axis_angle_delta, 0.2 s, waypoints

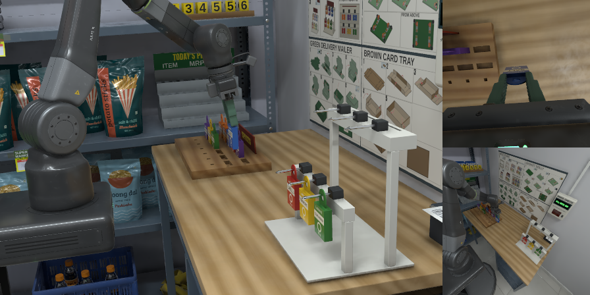R 513 163 181, 18 1 -98, 0 -100 -1, 31. Base. Camera 200 -1248 504, 19 95 -27, 98 -21 -6

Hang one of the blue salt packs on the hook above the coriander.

position: -0.1 -5.2 1.3; rotation: -0.99 0.09 -0.14 0.4; gripper: 0.0
